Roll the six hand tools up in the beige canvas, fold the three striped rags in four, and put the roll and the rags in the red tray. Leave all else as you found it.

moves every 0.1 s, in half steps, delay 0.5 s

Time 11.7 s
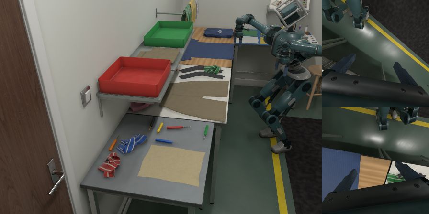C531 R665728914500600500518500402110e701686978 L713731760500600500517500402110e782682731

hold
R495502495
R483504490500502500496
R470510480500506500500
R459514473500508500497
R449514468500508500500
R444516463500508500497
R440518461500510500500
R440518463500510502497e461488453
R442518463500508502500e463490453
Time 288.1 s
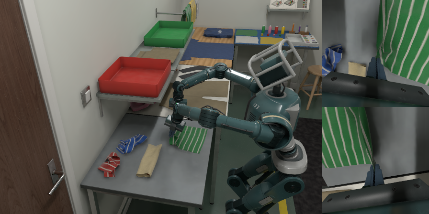C531 R518759655496600491402498520002e588692691 L507760608477596519590528466002e547682533

R534496488496504516500 L530496487504500502500
R534500488498504516500 L528500487504500502500
R536502488500504514500 L528502487
R536506488502502514500 L530506487500500502500
R534508488502502514500 L528508487500500504500
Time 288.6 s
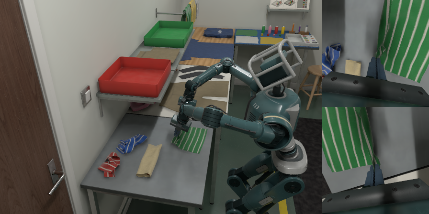C531 R527756651478597487405481524002e599688701 L514757605475593525589532469002e550676525

R534510488503502512500 L528510487e501500488
R534510488503502512500 L528512487500500502500e496514479
R534512488503502512500 L525514489500500502500
R534514488501502512500 L525516489502500502500
R533516490501502510500e507506505 L525516489502500504500
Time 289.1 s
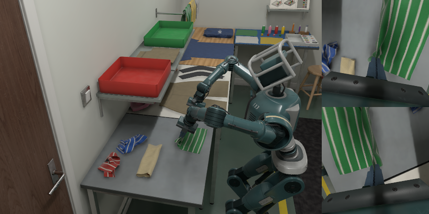C531 R537757648463592488409468527002e607688707 L522757601473592528588535470002e552673521

R531518490501500508500 L523516489
R527516489501500506500 L519518488500500504500
R525516493502500504500 L517518490e495516493
R521514494502500504500 L513514491500498502500e493522489
R514510498502500504500 L509508495e495518491
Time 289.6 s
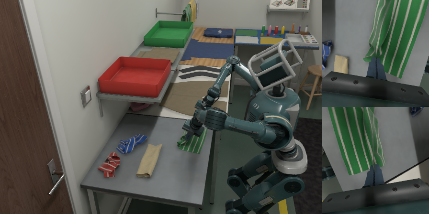C531 R546760644452587490415456529002e611690710 L530760598471591529588538470002e551674517

R508506501 L502504496e497512494
hold
hold
R500500502
hold
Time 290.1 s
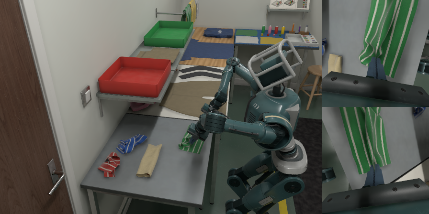C531 R553764641446584491418451528002e611692710 L535765596468590529587540470002e551678515

L498500498496500500500
R500502502 L498498498492500497500
R502502500 L496494500489498493500
R504502500 L496490500485498488500
R502502500 L500486502482498484500
R502502500 L500486502478500481500
R502502500 L500484502476500479500
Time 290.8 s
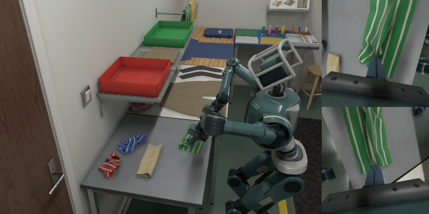C531 R554765641446583492418450528002e611693711 L536765596468590529587540470002e550679514

R502502500 L502484502476498479500
R502502500 L504486502476498479500
R504504498 L504488502476500479500
L504488500478500479500
R502502498 L504492500476498479500
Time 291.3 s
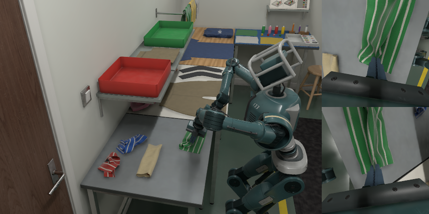C531 R555765641446584492418450528002e611694710 L536763596479597515591525466002e550676521

R502502498 L504494500476498479500
R502502498 L504494500476500479500
R502502498 L506492499480500482500
R504502498 L506492501482500484500
L504494500484500486500
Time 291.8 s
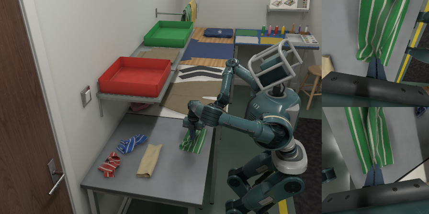C531 R555766640446584492418450528002e611694710 L537759596499600493593498464002e549677531

L502496500485500488500
L502498498491500493500
hold
hold
hold
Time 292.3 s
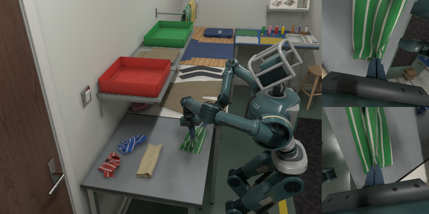C531 R556767640446584492418450528002e610695710 L538757596517595472591474468002e548682543

L498498500500498498500
hold
R500502500 L500502500500500500500e504492504
R500504498 L502508500e502496502
R502504498 L502512498
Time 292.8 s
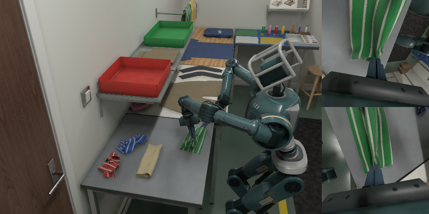C531 R556767640446584492418450528002e610695710 L538756596522591466589467470002e548683547

R502504500 L502520496500500498500
R502504500 L503524494
R502506498 L501526494
R502506498 L500528496
R502506500 L500528496
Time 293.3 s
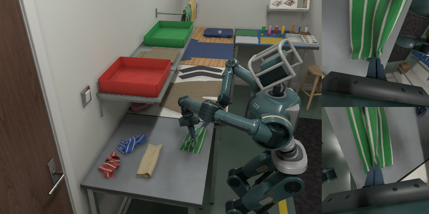C531 R556767640446584492418450528002e610695710 L539757596523591466589466470002e549683547

R504506500500500502500 L498526498
R502506500 L498526498
R502504500 L498522498
R502502500 L496514498500500500500
R502502500 L498508498
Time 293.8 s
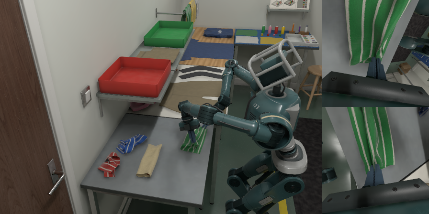C531 R557769639446584492418450528002e610696710 L539764595524591466589466470002e547687547

L498504498
hold
L498502498
hold
R502498500500500500510 L500502498500500500510
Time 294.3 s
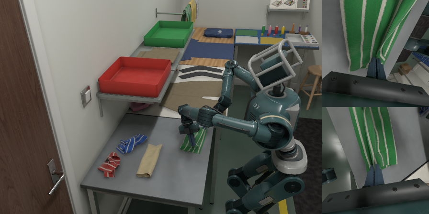C531 R557770639445583492419449528002e610697710 L539769595524591467589466470002e547690547

R506498501 L504500496500500502507
R510496499500500498509 L509500495500500502511
R514496500 L513496493
R518498498500500500500 L515498492498500500504
R520498498 L517498492
R518498500 L517498490
R514498500500500500503 L518496488
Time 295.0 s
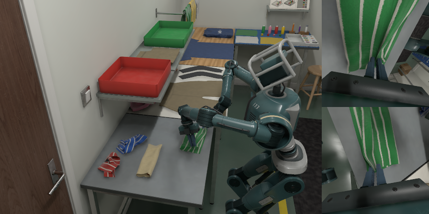C531 R558770639445583492419449528012e610697710 L539770594524591467589466470007e547690547

R508498499 L513496489
R504500498
L502498500
hold
L500500500
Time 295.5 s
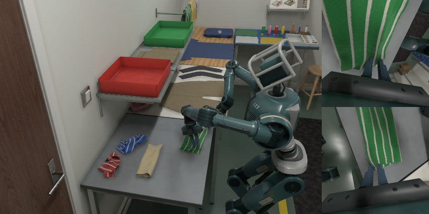C531 R563769639446584492418450528013e612698711 L543769592523591466589466471015e547688544

hold
R500496500500498498505 L500498498502500500505
R500490498502494496500 L498492496504500502500
R498484496505490493505 L497486490507498507506e505474478
R499478494508484487500e493460489 L498480486511498509500e506468464
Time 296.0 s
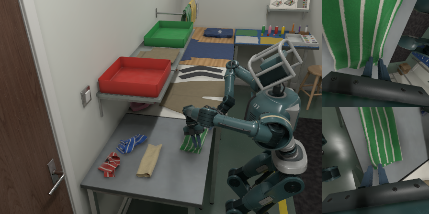C531 R564769639446584492418450528016e612698712 L545769591524591466589466471015e547687543

R501472492508482485503e493452487 L498474484513496510500
R501468490510480483500 L498470482515496510500
R501466490510478483500 L498468480515496510504
R499464490510476483500 L496468479515496512500
R499464490510476481505 L496468479515496512500
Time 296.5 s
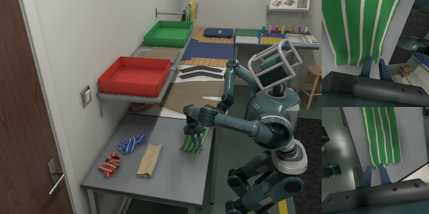C531 R564766638450586491415453522022e612695711 L545767589521593470591470470022e547685540

R499468490510478481500 L497468477515496512500
R496474485510476485500 L497468477515494512503
R488484479507472489500 L496468479515494512500
R481494476507470495500 L492472479515496508500
R477498473506470497500 L488476479517498506500
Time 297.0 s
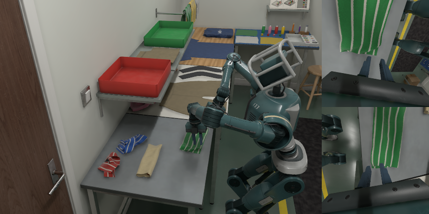C531 R564757635467594490406467499029e610683707 L544758584511598484594484470026e549677526

R477500471504470496500e467494468 L487482476518498502500
R477500469504470496500 L485488476518498498500
R475500471504470496500 L481492476519498496503
R475502471504470496500 L479494475519500494500
R477502471506470497500 L479494475519500494500
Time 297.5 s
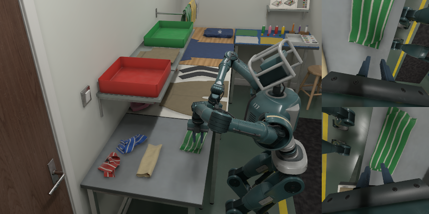C531 R561752630480597491406478472030e603678701 L542750578502600499596498473029e555672510

R477500471506470497500 L479494475519498496500
R475498471504468496500 L477492475519498496500
R477500473504470496500 L477492475519500494500
R477500473506470497500 L479494475519500494500
R477500471506470497500 L481494476519498496500
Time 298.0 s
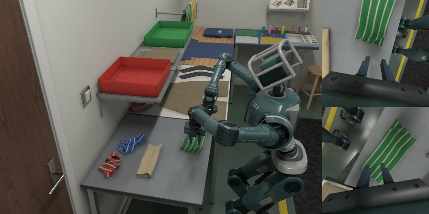C531 R554752622486599491418484446030e594678692 L538747571504598518597500474032e560677494

R475500471504470496500 L479492475519498496503
R475500471504468496500 L479492475519500494500
R477500473504470496500 L479492475519500494500e516514480
R477500473504470496500 L477492475519498496500
R477500473506470497500 L478492477519498496500
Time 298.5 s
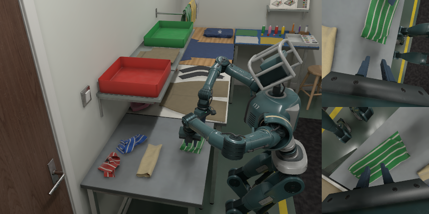C531 R548752614492600494437490423030e586680683 L532745565509593535597501475032e565685482

R479500473506472497500e483502458 L482494478517500494500
R482500478504478498500e488500466 L484494482515500496500
R485500486502484498500 L487494486510498497500
R491500491500490498500 L493496491506498499500
R496500496500496500500
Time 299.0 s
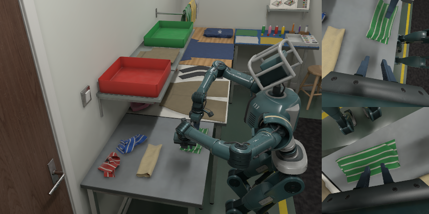C531 R541752606498600497462496408030e580683673 L525742558512585552597501476035e570690476

hold
hold
hold
R503500506500506500500 L504504504498502502500
R509500511500512500500 L507506507494502501500
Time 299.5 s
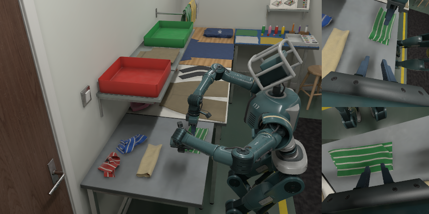C531 R537752602500600499477500403030e576684665 L522741554514579560597500477035e572693473

R512502516500518500500 L511508511492502501500
R514502520498524500500 L513508514490502503500
R518502522498530498500 L514510516488502503500
R521502525498532498500 L516512516487502505497
R523502525498532498500 L516514518487502505500
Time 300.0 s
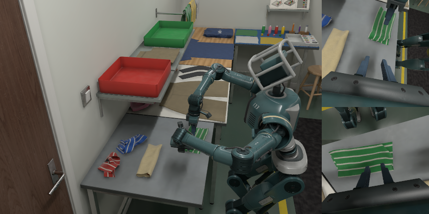C531 R538752603500600500474500403030e576684665 L523741555514579559597501476035e572693473

R521502527498532498500 L516512518487502505500
R521502527498532498500 L518512518485502504500
R521502527500532498500 L518512518488502503500
R521502527500532498500e517488524 L516512518488502503500
R521502525498532500497e519486524 L516512516487502505497
